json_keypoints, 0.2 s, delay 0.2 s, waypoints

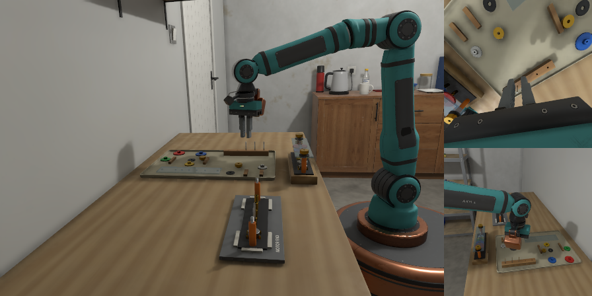R 664 -18 896, 0 1 -100, 78 -63 0, 14. Camera 871 1058 1160, -10 -96 -27, -99 12 -5
{"arm": {"points": [663.4, -19.4, 1015.5, 650.9, -7.4, 895.6, 677.1, -28.7, 895.5]}}

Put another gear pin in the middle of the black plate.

{"arm": {"points": [658.1, -56.5, 1005.7, 645.2, -45.8, 885.7, 671.6, -66.9, 885.7]}}
